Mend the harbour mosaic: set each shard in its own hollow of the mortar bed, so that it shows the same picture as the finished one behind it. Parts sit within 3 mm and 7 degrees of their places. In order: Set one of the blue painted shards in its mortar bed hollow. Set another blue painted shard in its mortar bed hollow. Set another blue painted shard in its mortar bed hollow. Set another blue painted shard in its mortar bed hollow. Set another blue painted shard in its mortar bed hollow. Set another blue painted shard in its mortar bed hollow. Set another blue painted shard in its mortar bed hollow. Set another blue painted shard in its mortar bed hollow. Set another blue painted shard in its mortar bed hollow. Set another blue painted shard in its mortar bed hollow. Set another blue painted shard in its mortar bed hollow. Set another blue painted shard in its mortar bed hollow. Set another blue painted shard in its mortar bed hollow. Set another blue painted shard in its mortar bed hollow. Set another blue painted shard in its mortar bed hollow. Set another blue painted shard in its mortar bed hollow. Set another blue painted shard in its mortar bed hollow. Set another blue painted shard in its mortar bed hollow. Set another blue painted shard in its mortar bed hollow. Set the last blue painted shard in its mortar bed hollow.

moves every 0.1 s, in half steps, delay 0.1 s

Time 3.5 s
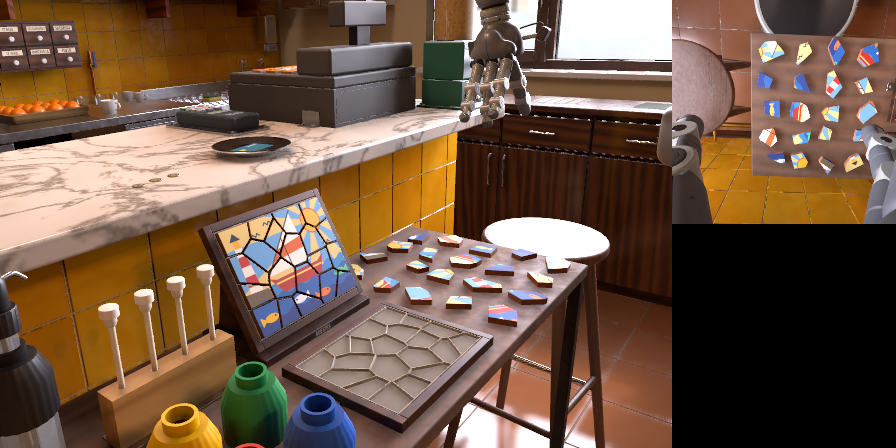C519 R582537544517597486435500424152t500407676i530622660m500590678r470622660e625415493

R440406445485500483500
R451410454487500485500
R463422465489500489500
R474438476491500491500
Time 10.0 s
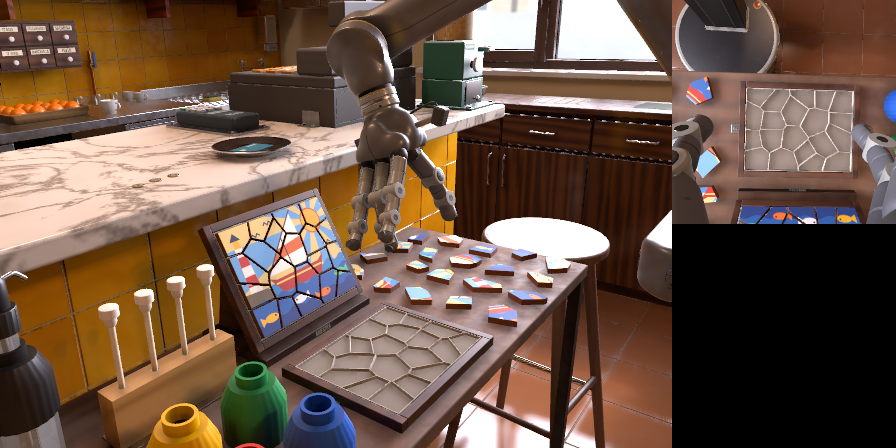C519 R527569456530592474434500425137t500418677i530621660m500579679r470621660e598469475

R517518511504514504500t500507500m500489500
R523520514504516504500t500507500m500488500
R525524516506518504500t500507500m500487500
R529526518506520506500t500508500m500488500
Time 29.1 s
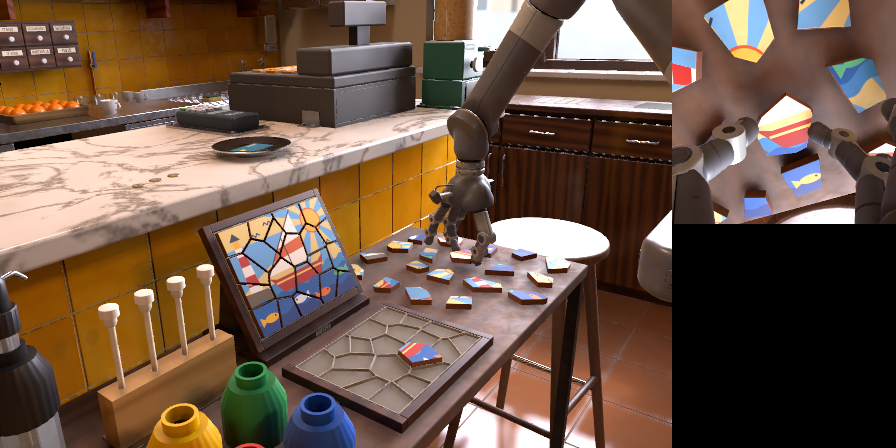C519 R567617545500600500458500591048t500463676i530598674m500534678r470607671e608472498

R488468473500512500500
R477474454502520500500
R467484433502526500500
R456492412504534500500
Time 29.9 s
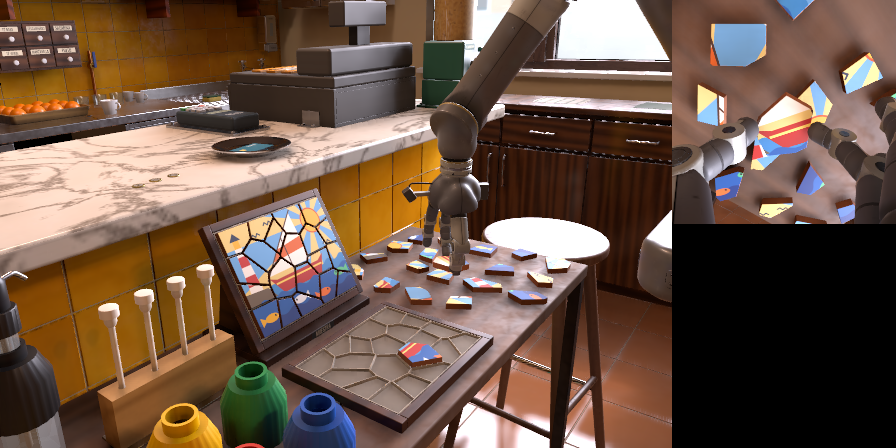C519 R550610512500600505506495600048t500463676i530595676m500534678r470607671e603466472

R441500383504548498500
R441500383504548498500
R439500381504548498500
R439500379504550498500
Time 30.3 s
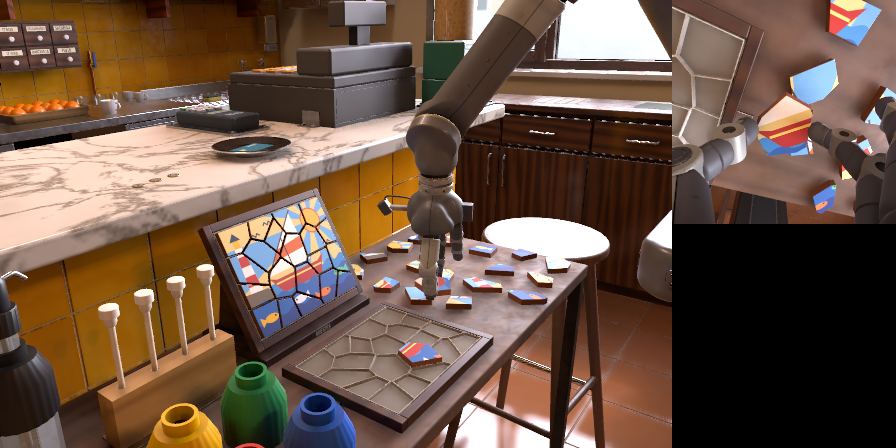C519 R539610490503600508537492592048t500463676i530595676m500534678r470607671e598467459

R439502377504550498500
R439502379504550498500
R439502383504550498500
R444504389502546496500
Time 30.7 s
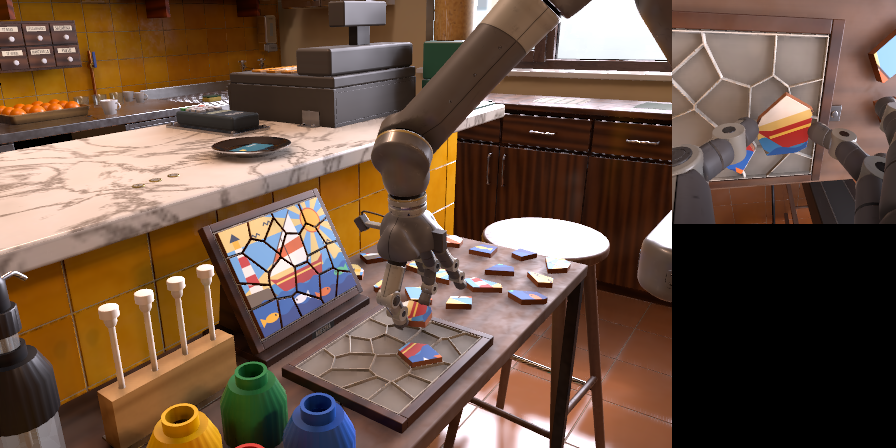C519 R523610460509599509573487568048t500463676i530595676m500534678r470607671e589476438

R451506404500540496500
R460506423500532498500
R472506446500524500500
R483504465500516500500
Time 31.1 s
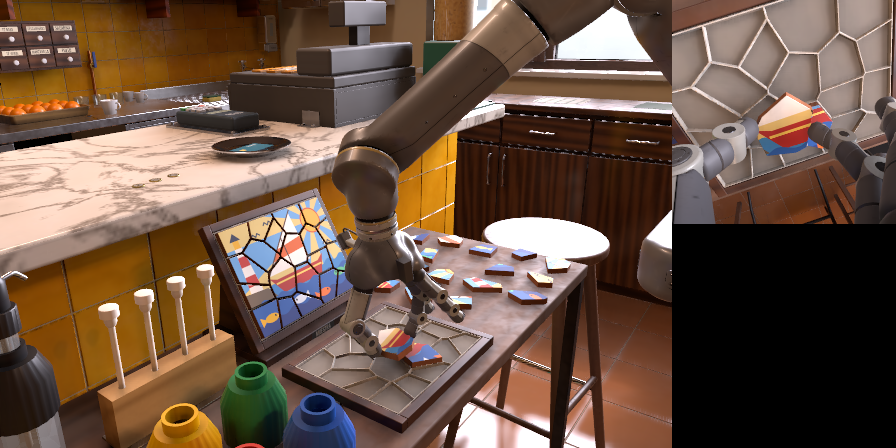C519 R515612443514599508586484549048t500463676i530595676m500534678r470607671e584483429

R491502483
R496502496
hold
R500498500500502502500
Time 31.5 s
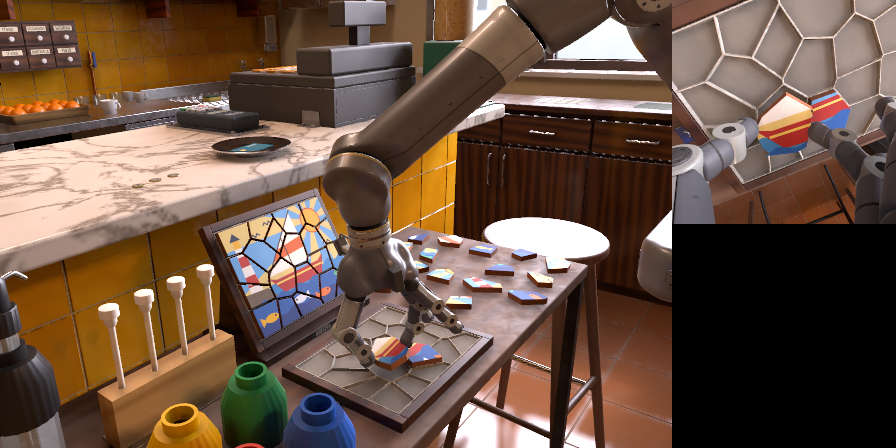C519 R513612440514599507588484544048t500463676i530595676m500534678r470607671e583486427

hold
R500498500500500500500
R500500502
hold
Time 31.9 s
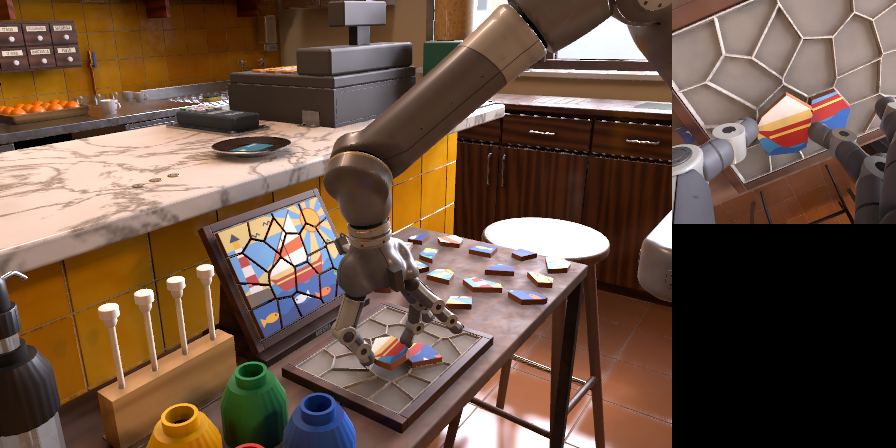C519 R513612440514599507589485543048t500463676i530595676m500534678r470607671e583486427

hold
R502502500
R502506500
R500510500
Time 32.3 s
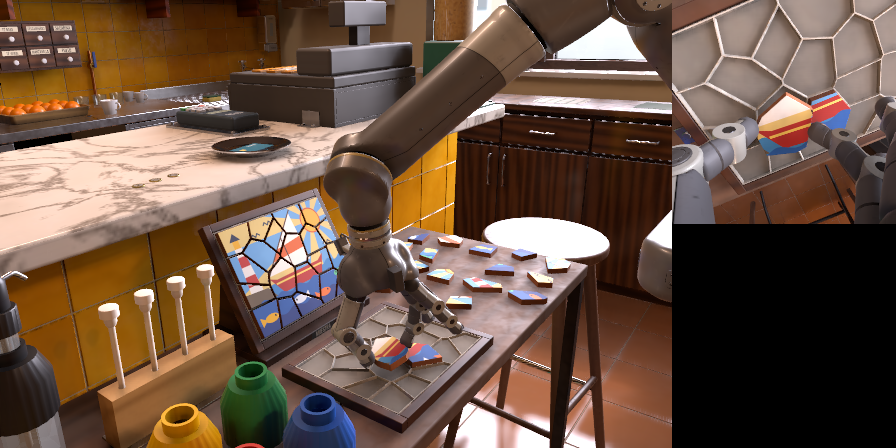C519 R513613440514599507589485544048t500463676i530595676m500534678r470607671e583486427

R500512500
R500512500
R502510500
R500508500
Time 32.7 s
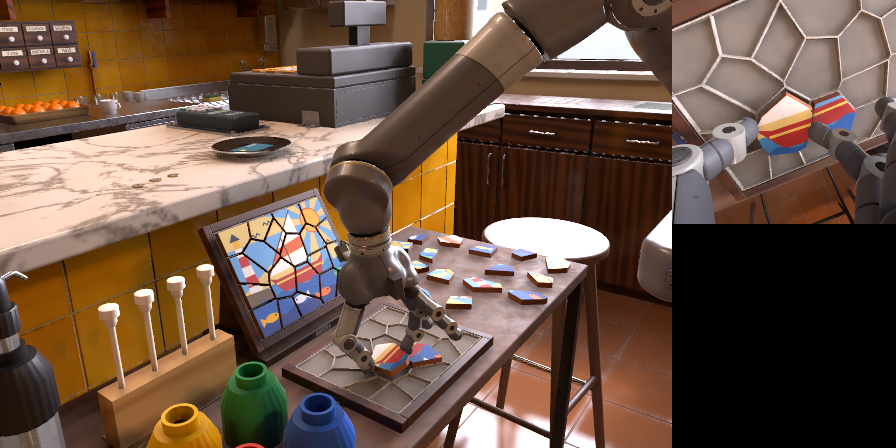C519 R513616440514599507589485543048t500463676i530595676m500534678r470607671e582487426

Rt500505499m500493498
R500502500t500502500m500498500
Rt500499500m500501500
Rt500498500m500502500
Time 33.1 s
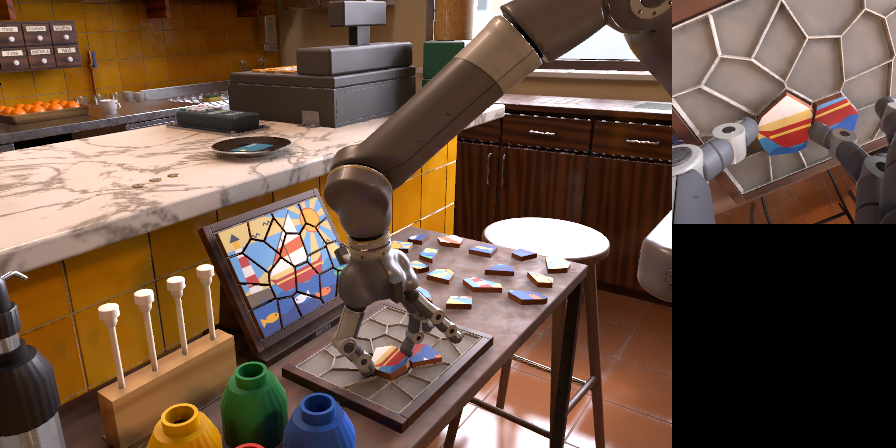C519 R513616440514599507589485544049t500462676i530595676m500535678r470607671e581488426

Rt500497500m500503500
Rt500497500m500503500
Rt500497500m500503500
Rt500497500
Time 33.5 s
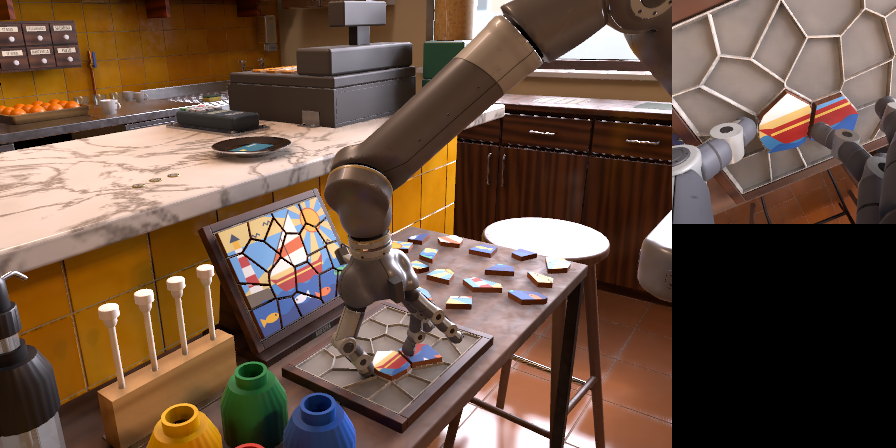C519 R513616440514599507589485544057t500459676i530595676m500539678r470607671e581487426

hold
Rt500498500
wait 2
R500492502
R500486502
R502482502i500512493m500501500r500507495
R504480506500502500500t500503500i500530480m500498500r500518486
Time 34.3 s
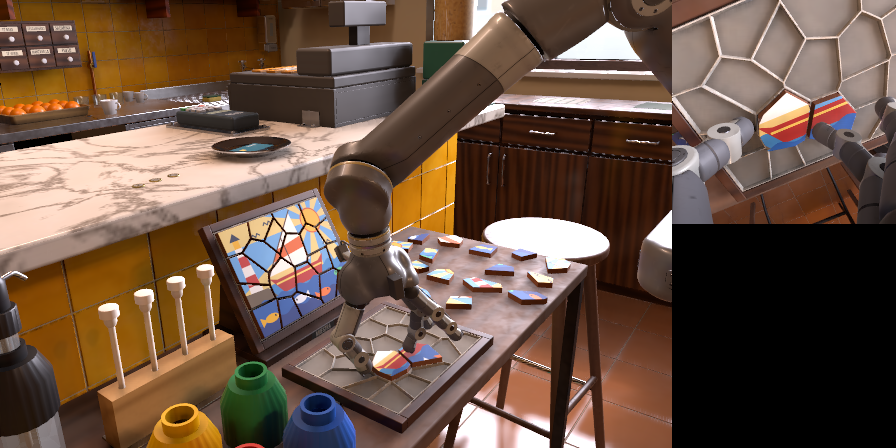C519 R513614440514599507589485544058t500458676i530595676m500539678r470607671e582486427

R508482523500504502500i500527482m500496500r500516487
R515484545498508504500i500518487m500498500r500511490
R525488572498512504500t500502500i500505496m500497500r500504496e513470543
R531492597498516506500t500505500i500496503m500492499r500497503e512468553
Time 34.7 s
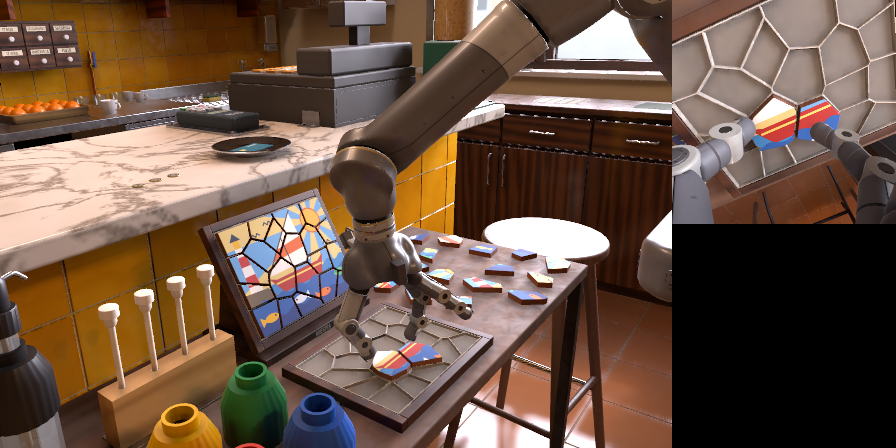C519 R515611447512599506591487540053t500460676i530624658m500537678r470623658e585481432

R539498617495520508500t500501500i500500499m500498500r500501499e512470557
R544502632497522508500i500502498m500502500r500501499e511474561
R546504640497522508500e509480565
R546508638497522508500e505488565
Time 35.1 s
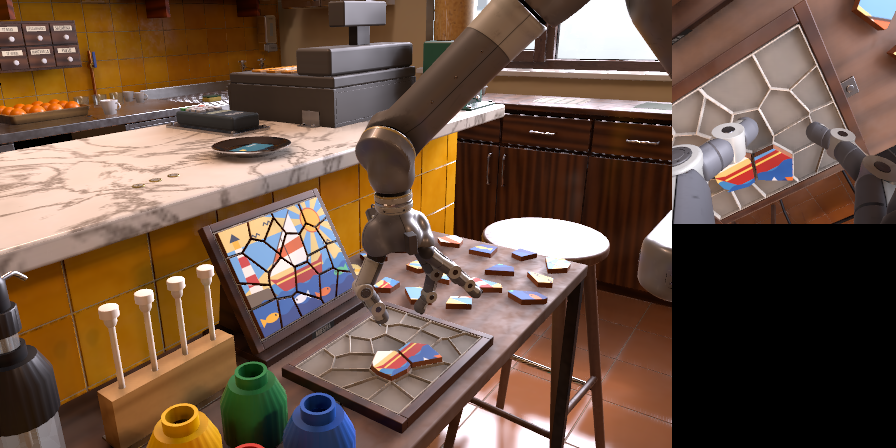C519 R523611470508600502596492528048t500462676i530623658m500534678r470623658e587476442

R543512624499522508500e501494560
R536514605500518506500
R526514580500514504500
R518514556502510504500
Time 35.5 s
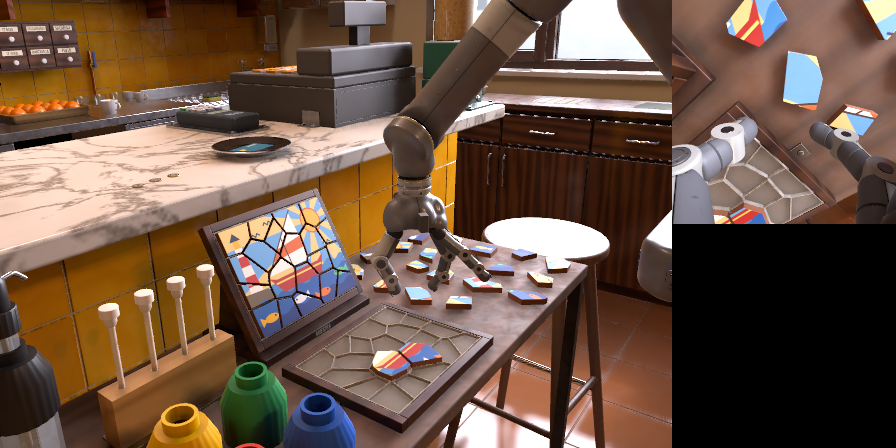C519 R532613496502600500599498512051t500461676i530625657m500536678r470624657e588474455

R510510529
R505506510
R502504502500500500500
hold
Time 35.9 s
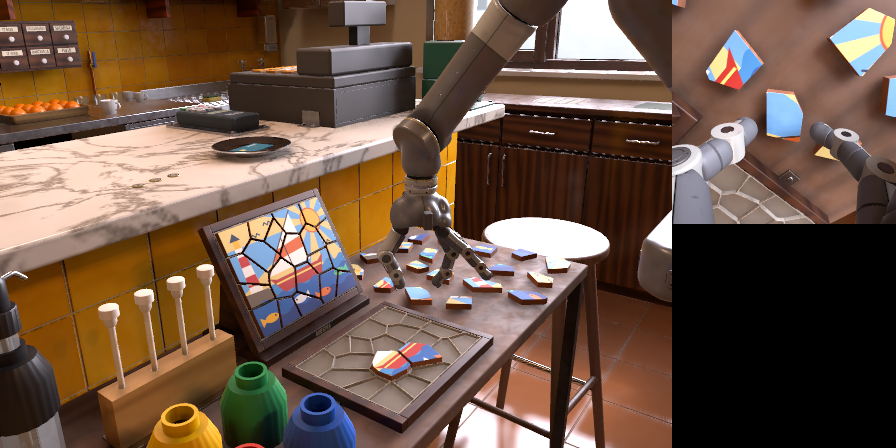C519 R535615504500600500600500508052t500461676i530625657m500536678r470624657e587475460

hold
hold
R500504500
R500508500
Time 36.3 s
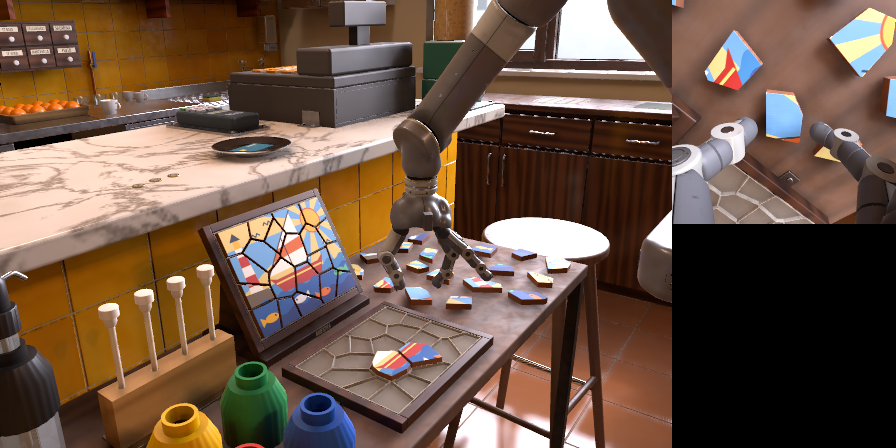C519 R535616504500600500600500508052t500461676i530625657m500536678r470624657e587475460

R498514500
R498518500
R500518500
R500516500t500504500m500497500
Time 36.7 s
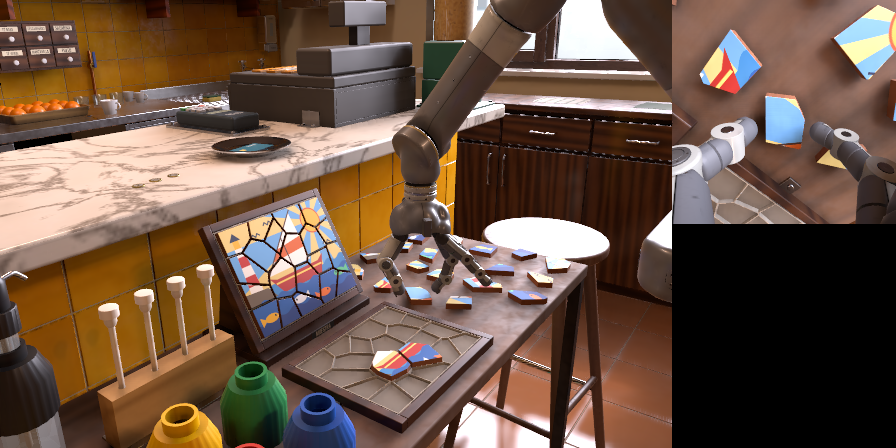C519 R535619504500600500600500508052t500461676i530625657m500536678r470624657e585477460

R500512500t500502500i500499501r500500501
R500508500t500505499i500494505m500492499r500496504
Rt500501500i500500501m500499500r500501500
R502502500500502500500t500504500i500499501m500496500r500499501
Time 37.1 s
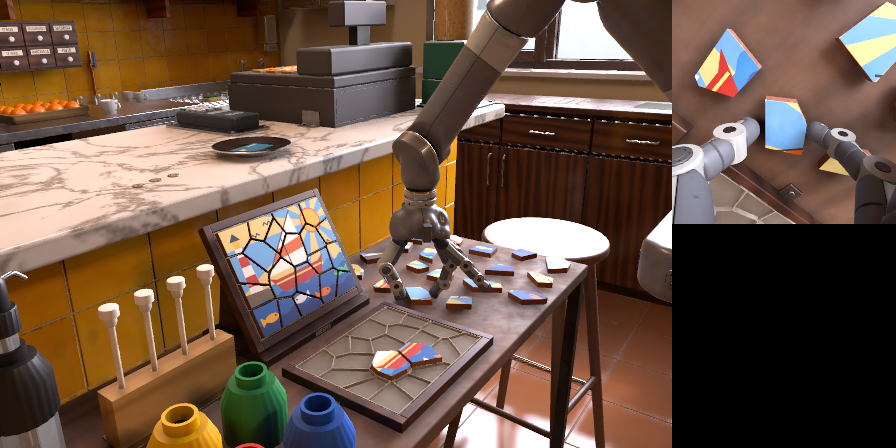C519 R535621504500600500600500508044t500464675i530622659m500531677r470623659e584478461

Rt500507499i500494505m500492498r500497503
Rt500508499m500490498r500492507
Rt500508499i500492506m500490498r500490508
Rt500508498i500492506r500491507
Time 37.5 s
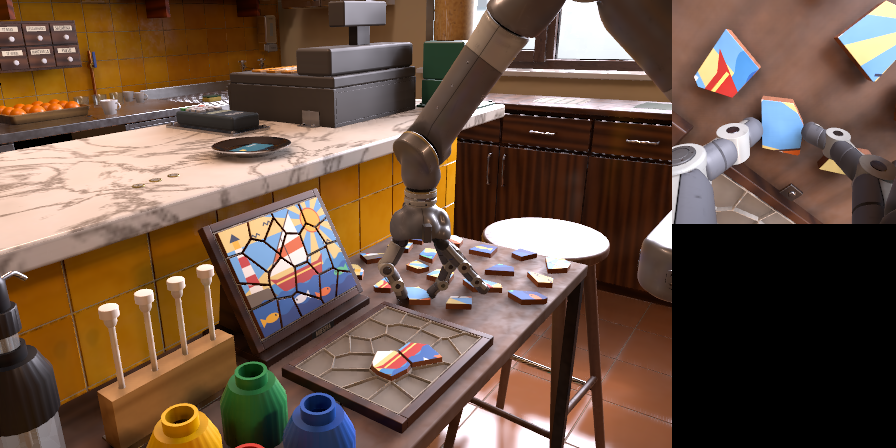C519 R535621504500600500600500507037t500467675i530617663m500527677r470618663e584478461

Ri500492505r500493505
Rt500508498i500492505m500491498r500495503
Ri500492505r500497502
Ri500492505r500495503
R500496500i500492505r500494503
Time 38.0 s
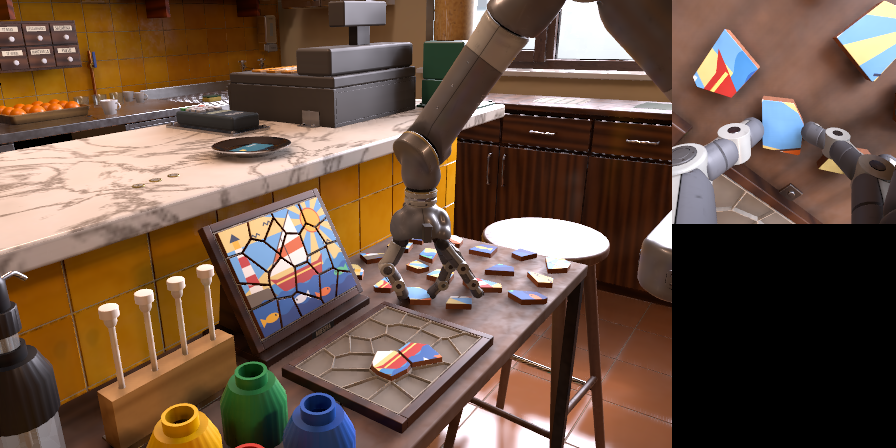C519 R535621504500600500600500507036t500468675i530609668m500528677r470609669e584478461

R500484500i500492505r500496503
R498472500t500507499i500492505r500496502
R498464498500498500500i500494503m500490497r500497502
R495464490500492500500r500502498
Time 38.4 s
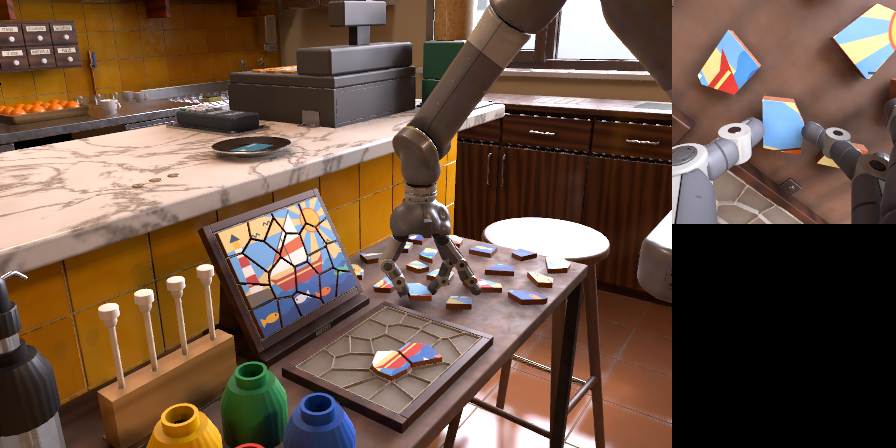C519 R535617504500600500600500507036t500468675i530600674m500528677r470603673e587476459

R488468477500484500500
R477476460500474498500i500498501
R466484443500462496500
R454492424502448496500
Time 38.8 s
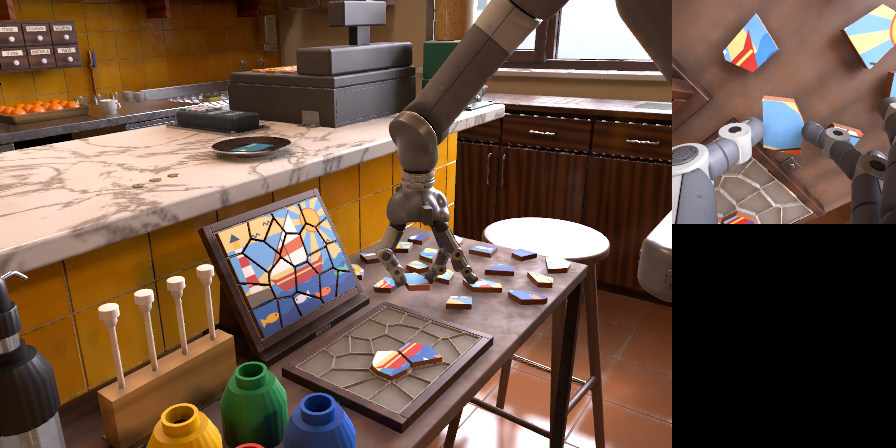C519 R532611499501600500598499519036t500468676i530597676m500528677r470601675e589473457

R447498406502438496500
R440500393502430496500
R436502389502426498500
R436502389502428498500
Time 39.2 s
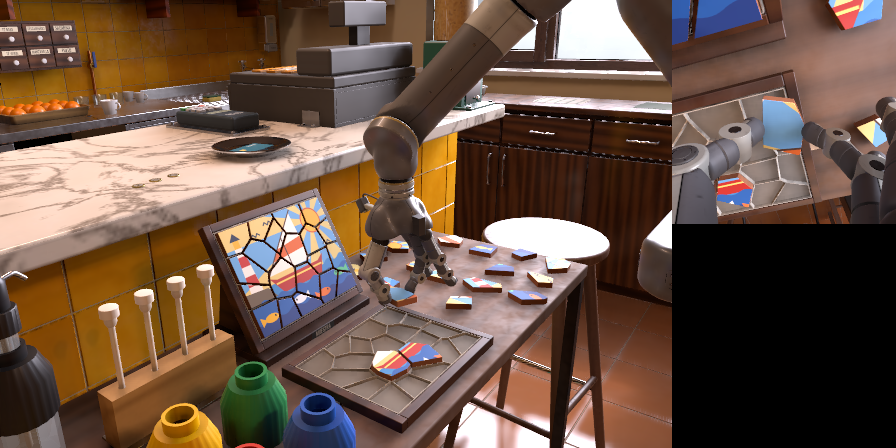C519 R519610477503600503575495566036t500468676i530596676m500528677r470601675e586477448

R440504391502430498500
R445506402502434498500
R454508416502444500500
R463508435502458500500
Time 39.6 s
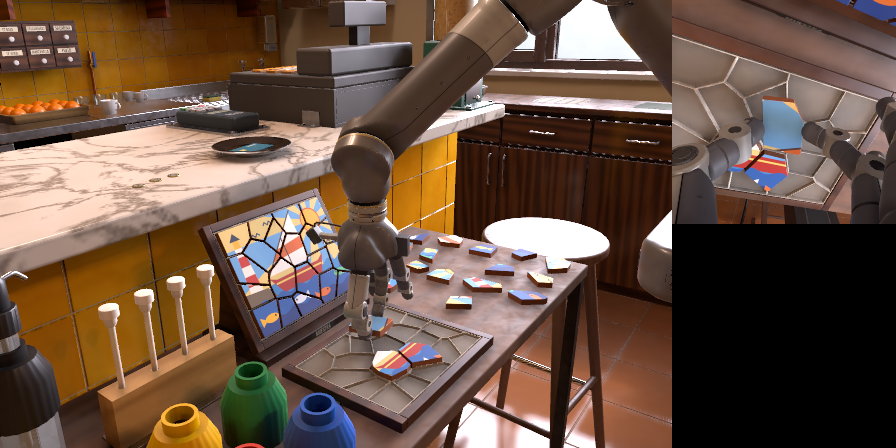C519 R507611457503600507537493593036t500468676i530596676m500528677r470601675e582481443

R473506454502470500500
R484506471500480502500
R493502487500490502500
R498500498
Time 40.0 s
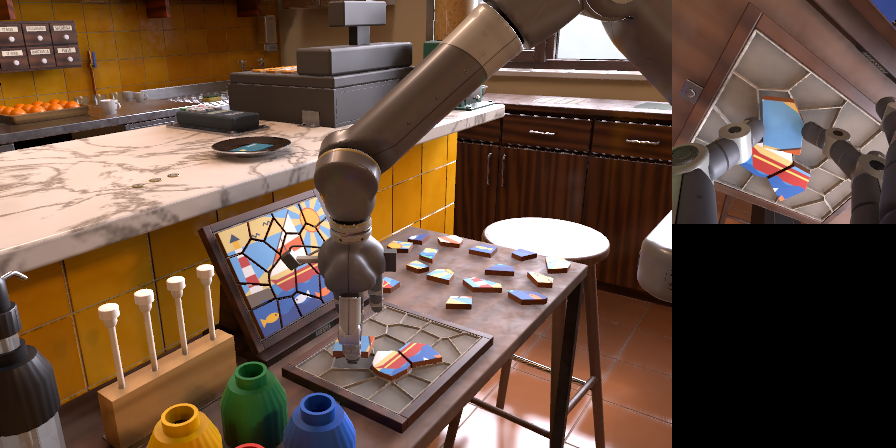C519 R501613445501600509512491599036t500468676i530596676m500528677r470601675e579485439

hold
hold
hold
R502502500
R502506500
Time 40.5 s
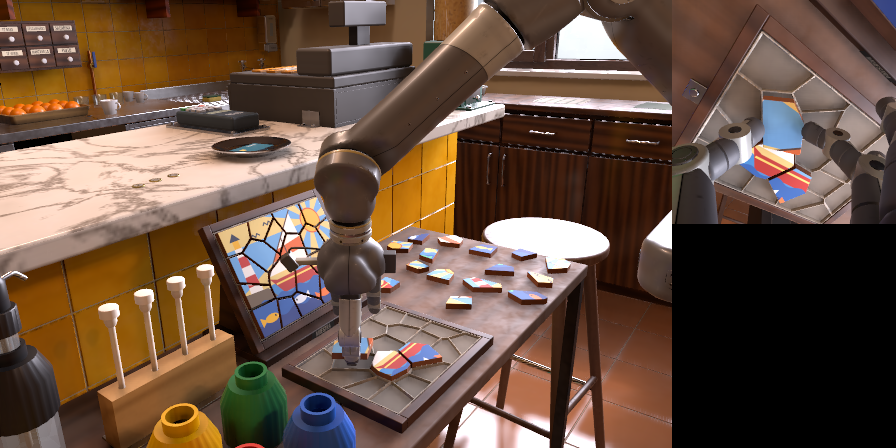C519 R500613445501600509511491599036t500468676i530596676m500528677r470601675e579485439

R502512500
R502514500
R502514500
R502510500
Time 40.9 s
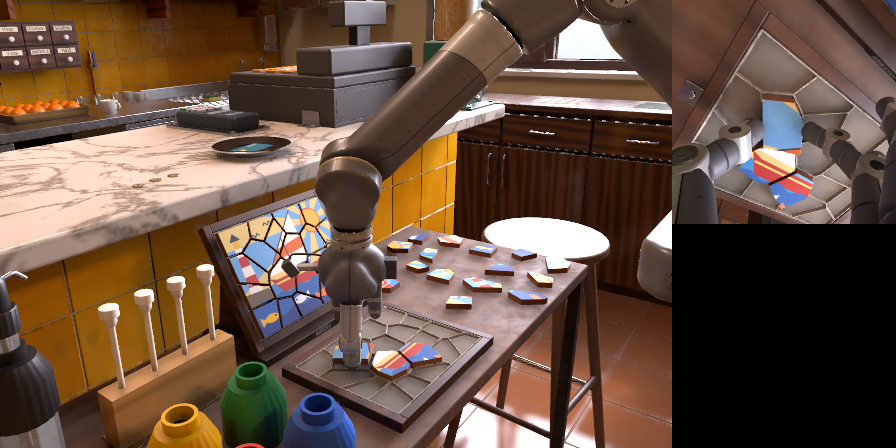C519 R501616445501600509511491599036t500468676i530596676m500528677r470601675e578486438

R500506500
R500504500t500505499i500499500m500492498r500506497
Rt500502500i500499500m500497500r500502499
Rt500499500i500501500m500501500r500499500
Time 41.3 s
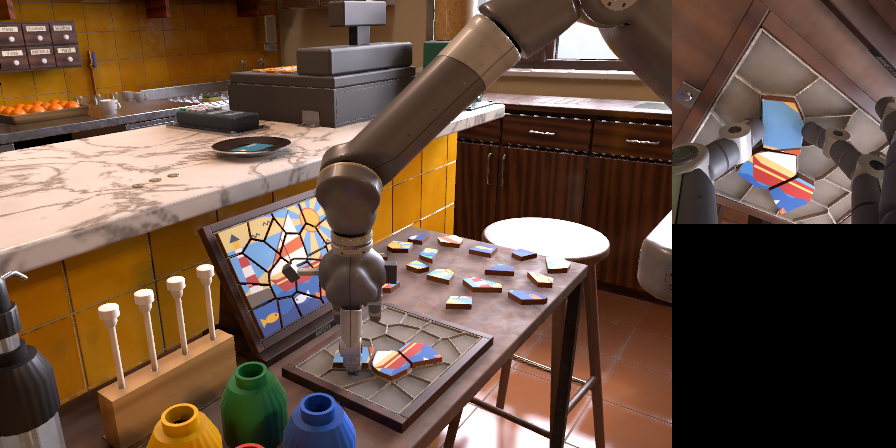C519 R501617445501600509511491599037t500468676i530595676m500528678r470604673e578487438

Rt500498500i500501500m500502500
Rt500496500m500503500r500498501
Rt500496500m500503500
Rt500496500i500506497m500503500r500506497
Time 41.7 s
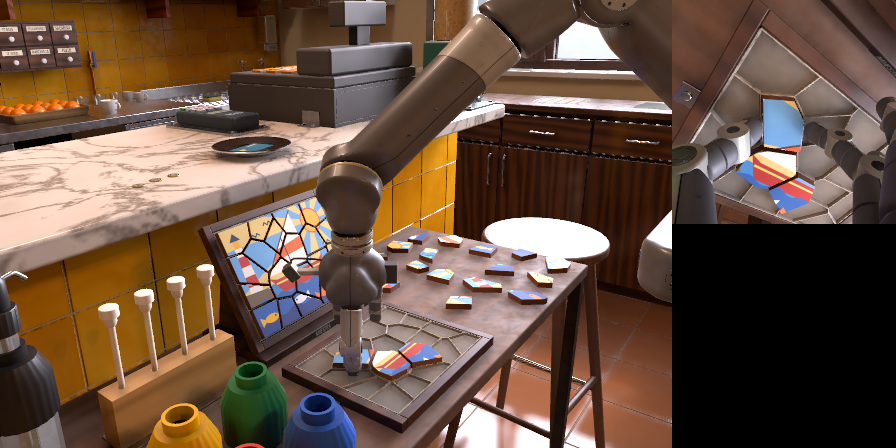C519 R501617445501600509511491599041t500466676i530596676m500531678r470601674e578487438

Rt500497500
Rt500497500r500503498
Rr500502499
hold
Ri500501499
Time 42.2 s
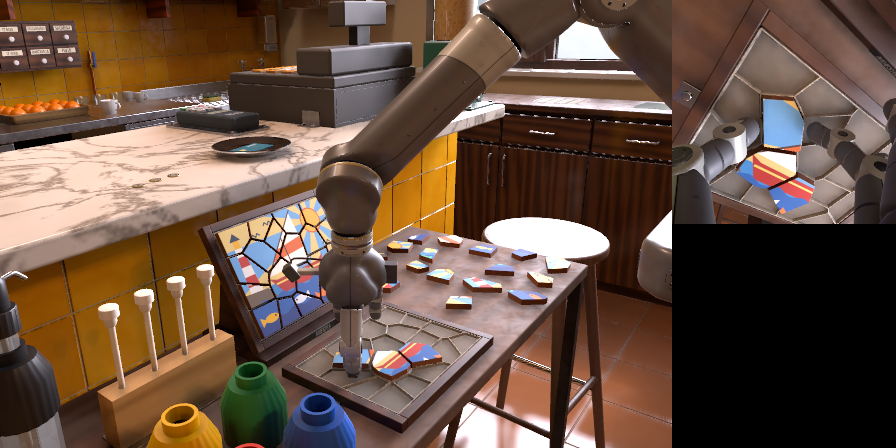C519 R501617445501600509511491599047t500462676i530602673m500533678r470607671e578487438

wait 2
R500492500
R500484500t500500499
R502480502t500501500i500509494m500501500r500507495
R506478504t500500501i500515490m500502500r500509493
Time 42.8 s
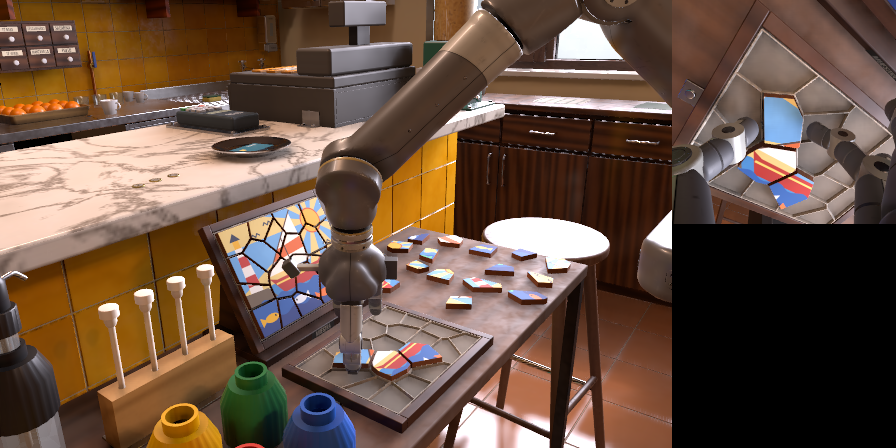C519 R501614445500600509511491599047t500462675i530604672m500533678r470608670e579485439

R515480515t500500501i500515490
R526482530i500512492m500502500r500510492
R542486549498502500500i500509493r500510492
R557492565
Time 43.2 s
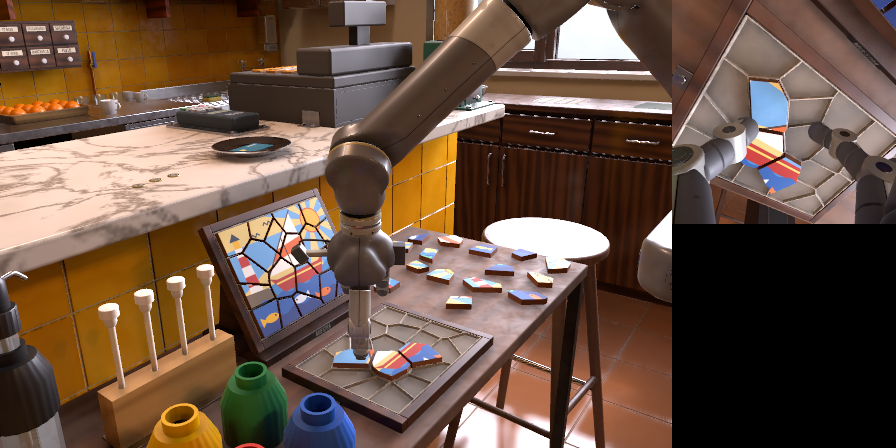C519 R507611451500600508511492599049t500462676i530621660m500535678r470621661e583480442

R576496582498502500500i500503497
R587498593498502500500
R591498599496502500500i500501499r500501499
R593500601
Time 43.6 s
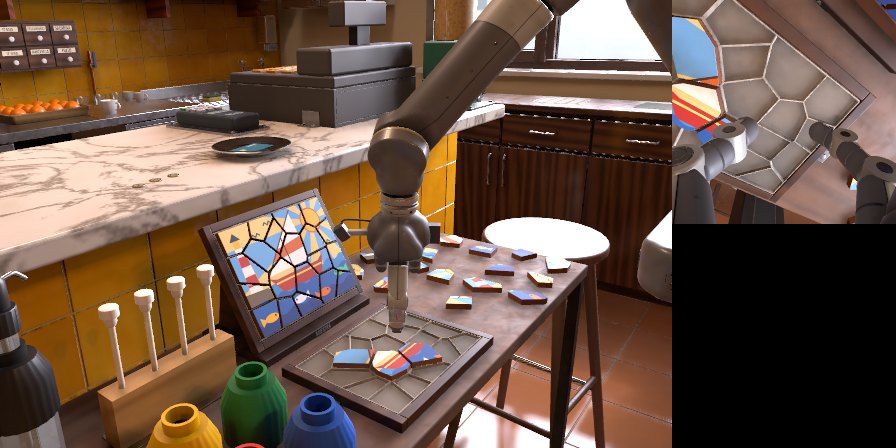C519 R525610471500600506513494599050t500462676i530624657m500536678r470624658e593471452

R592500603498504498500
R593500601498504498500
R593500601498502500500
R593500601496502500500
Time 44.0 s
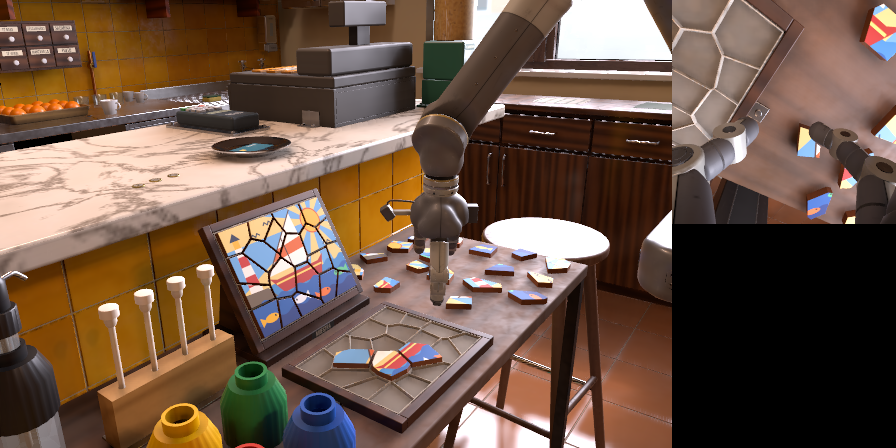C519 R543610490500600504514496599050t500462676i530625657m500536678r470623658e600466461

R593502601r500502498
R593504601498504498500
R591508599498504500500
R589512595498502500500
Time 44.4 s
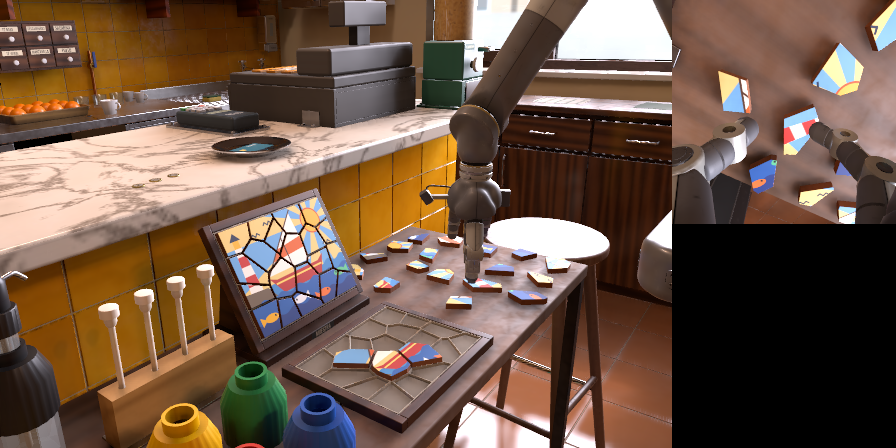C519 R566611515500600501516499599050t500462676i530625657m500536678r470623659e610462475

R580514586
R565512571500502498500
R548512552
R533512537500502500500
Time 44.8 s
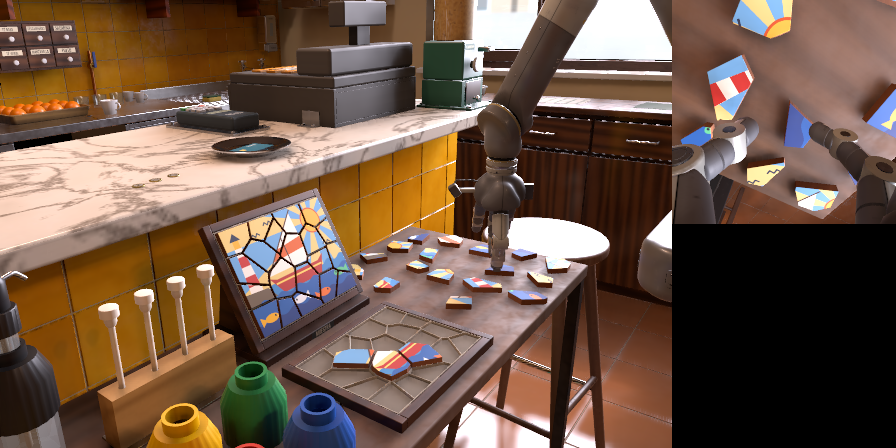C519 R580614529500600500517500598050t500462676i530625657m500536678r470623659e613463483

R516508521
R505506508
hold
hold
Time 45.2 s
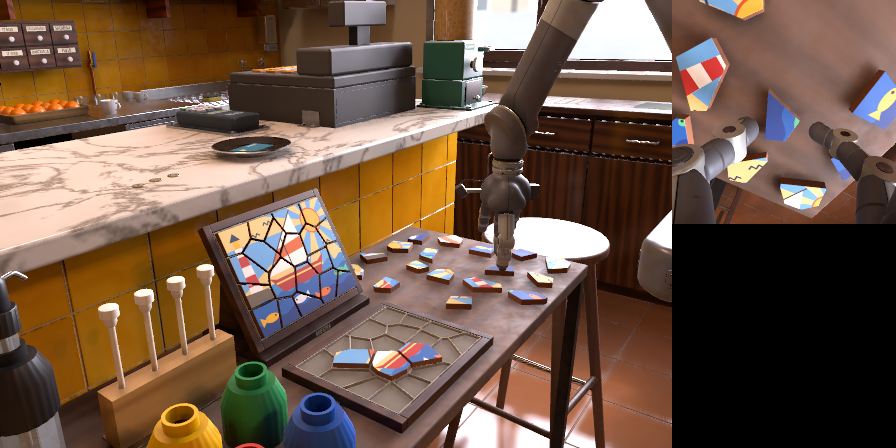C519 R583616533500600500518500598050t500462676i530625657m500536678r470623659e613464487

hold
R500504498
R500510498500498500500
R500514500
R500516500500498500500
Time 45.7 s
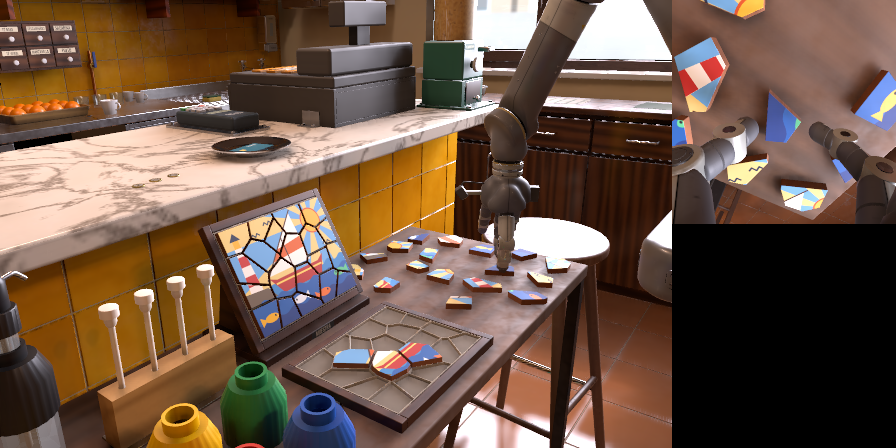C519 R583617533500600500517500598050t500462676i530625657m500536678r470623659e613465487

R500518500
R502516500t500504499m500496500r500502498
R500512500t500503499i500499501m500497499r500501499
R500508500t500506499i500495504m500492499r500499501
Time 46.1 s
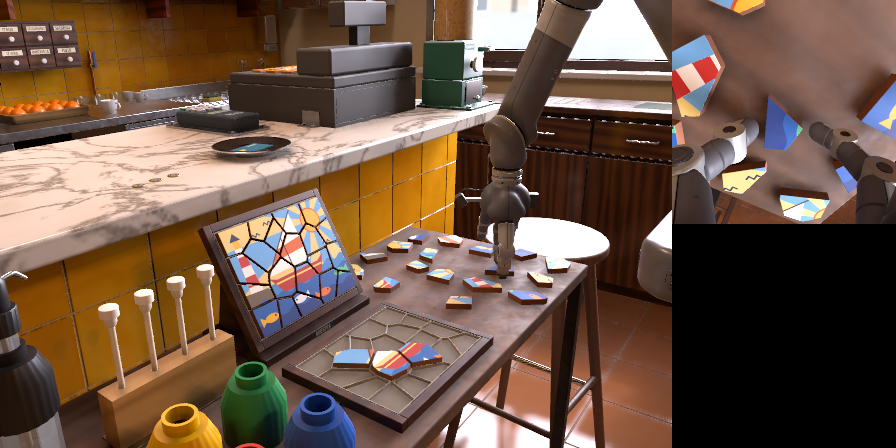C519 R583620533500600500516500599049t500463676i530625657m500535678r470623659e611467490

Rt500501500i500501500m500499500r500502498
Rt500504500i500499501m500496500r500502498
Rt500508498i500494505m500491498r500498502
Rt500507499m500492499r500493506
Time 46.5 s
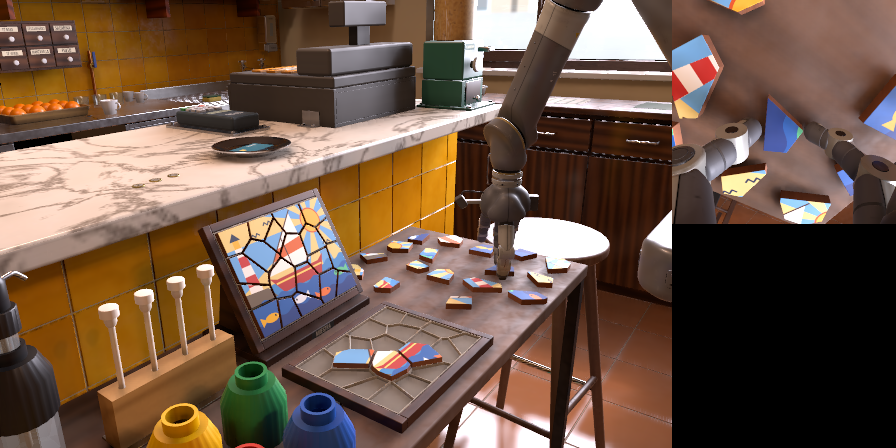C519 R583621533500600500517500599037t500467675i530622659m500528677r470621661e610467490

Rt500508499i500492506m500491498r500491507
Rt500508499i500492506m500491498r500491506
Rt500509498i500492505m500490497r500494505
Rt500509498i500492505r500494504
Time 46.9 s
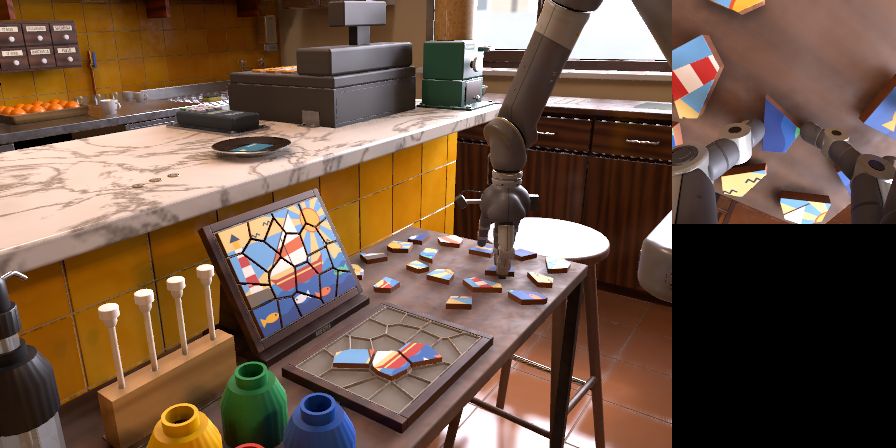C519 R583621533500600500517500599034t500469675i530611667m500526677r470610668e610467490

Ri500492505m500489497r500492505
Ri500492505r500494504
R500500500i500492505r500496502
R500490498i500492505r500497501
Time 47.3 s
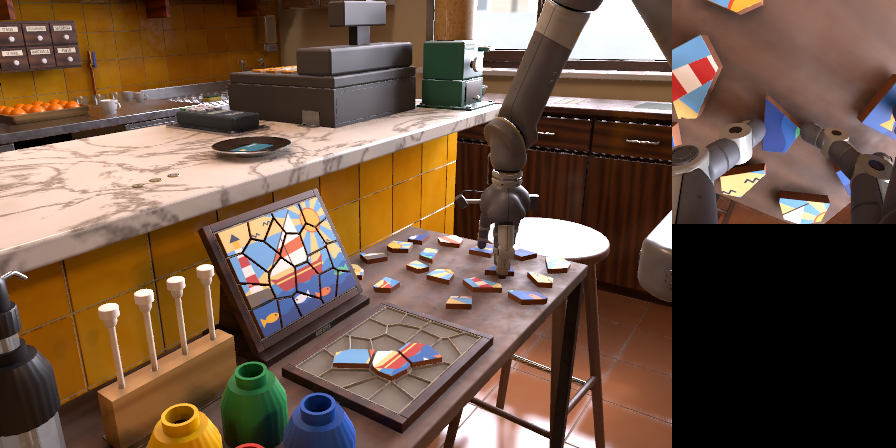C519 R583621533500600500517500599033t500469675i530607670m500526677r470604672e610467490

R500478498i500492505r500498501
R498468498i500493503r500496502
R496466496498498500500
R491468483500492500500
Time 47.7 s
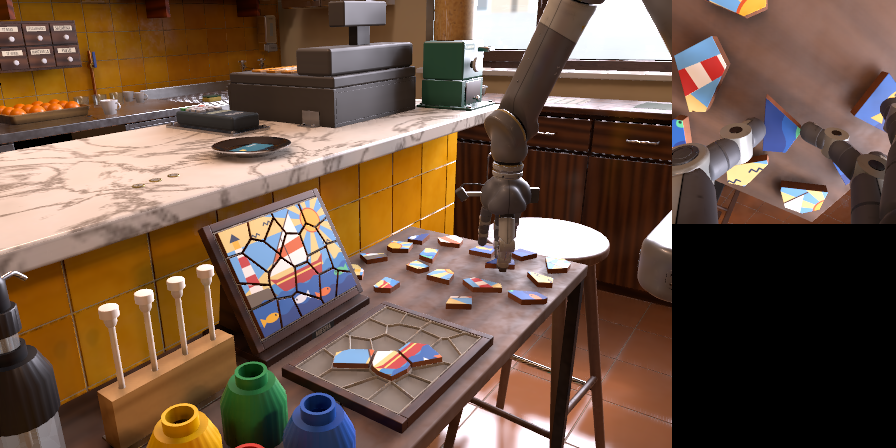C519 R583616533500600500516500599033t500470675i530598675m500526677r470600674e613465487

R482472469500486500500i500497501r500498501
R470478448500478500500
R459488431500472498500
R446496414500464498500
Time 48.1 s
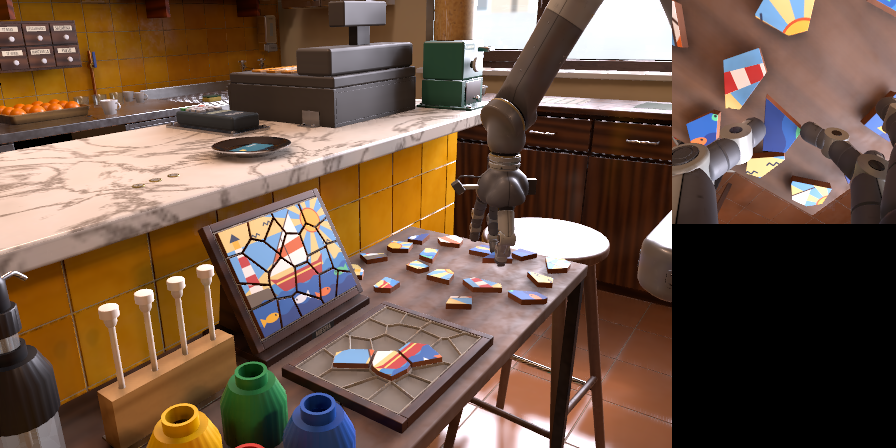C519 R578610524499600500503500600033t500470675i530595676m500527677r470598675e616461481

R433498401498456500500
R428500392498452500500
R428500390500452500500
R430502386500452500500
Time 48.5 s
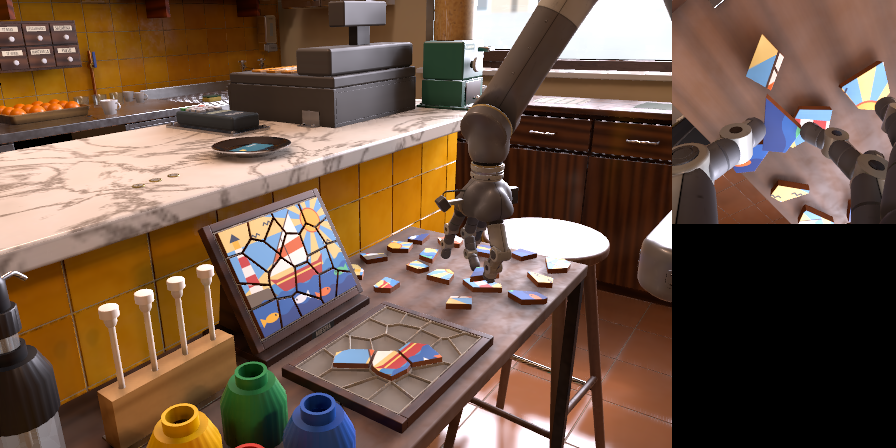C519 R564610502500600500470500595033t500470675i530595676m500527677r470598675e613460473

R437502385498452502500
R444504385498454502500
R454506386498456500500
R466510397498460500500
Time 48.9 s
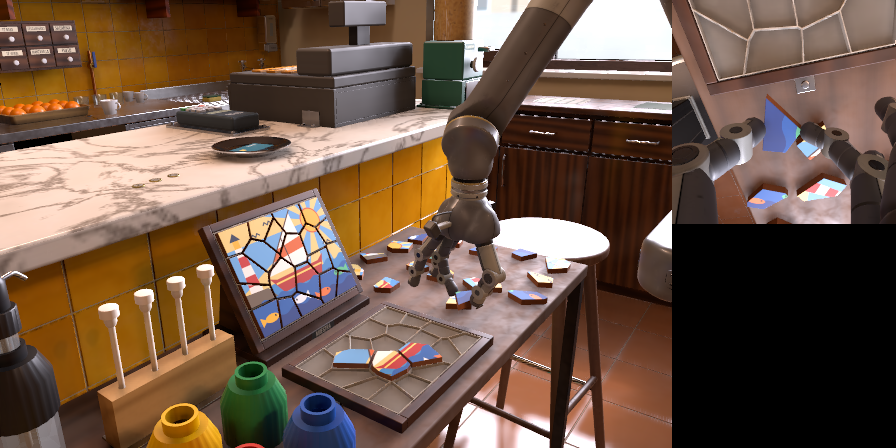C519 R550611477500600500438500579033t500470675i530595676m500527677r470598675e608462466

R476510414498466502500
R487508435498476502500
R493506455500484500500
R498506476500492500500
